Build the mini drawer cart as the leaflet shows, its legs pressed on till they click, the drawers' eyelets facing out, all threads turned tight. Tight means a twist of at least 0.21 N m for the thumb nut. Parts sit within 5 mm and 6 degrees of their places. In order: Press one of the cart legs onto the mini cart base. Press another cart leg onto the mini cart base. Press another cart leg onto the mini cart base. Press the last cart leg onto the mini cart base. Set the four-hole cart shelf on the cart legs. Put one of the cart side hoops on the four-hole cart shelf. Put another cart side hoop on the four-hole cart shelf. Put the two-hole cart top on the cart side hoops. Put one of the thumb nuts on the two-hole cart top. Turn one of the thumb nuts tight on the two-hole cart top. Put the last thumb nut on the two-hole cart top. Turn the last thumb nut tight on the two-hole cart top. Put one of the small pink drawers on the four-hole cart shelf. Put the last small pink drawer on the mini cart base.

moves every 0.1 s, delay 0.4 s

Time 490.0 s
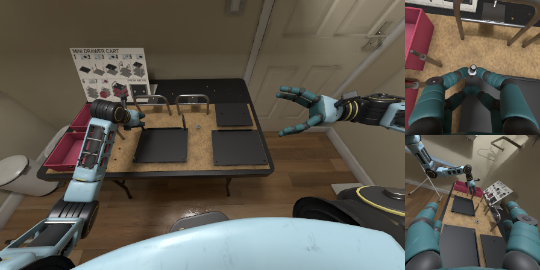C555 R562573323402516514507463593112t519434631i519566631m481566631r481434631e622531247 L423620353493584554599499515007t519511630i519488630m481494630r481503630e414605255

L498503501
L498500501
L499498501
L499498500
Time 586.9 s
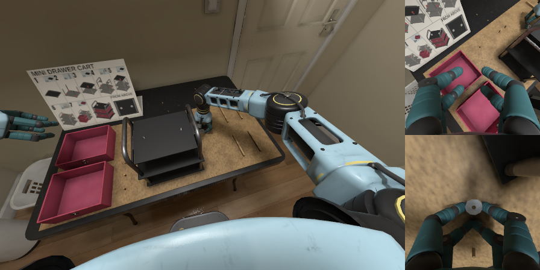C555 R501644361500600500402500521021t519484630i519521631m481505630r481495630e556565313 L380580312523582553592500460030t519522631i519476631m481477631r481522631e375553209

R501434498500498500500e510469504
R500428497499497500500e507466503
R500425497499496500500e505465502
R499423497499496500500e502466500 Le500501502
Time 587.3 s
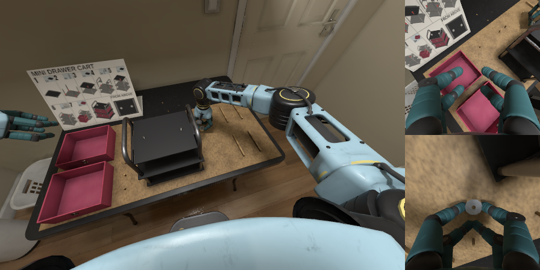C555 R501633361500600500402500521021t519483631i519520631m481505630r481495630e559560314 L380580312523582553592500460030t519522631i519476631m481477631r481522631e375553208

R500423497500496500500e500465499
R499423496499495500500
R499423495499493500500
R497427492499488500500
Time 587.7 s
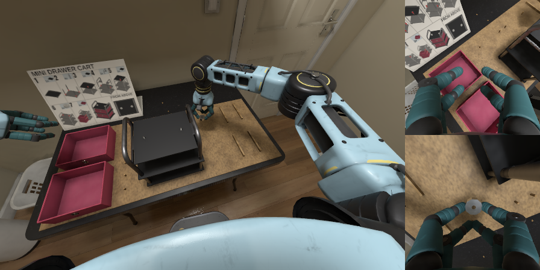C555 R501611361500600500402500517021t519483631i519520631m481505630r481495630e562550315 L380581312523582553592500460030t519522631i519476631m481477631r481522631e375553209

R496435489500483500500
R494449487500478500500
R493465485500476500500
R493480485500475499500
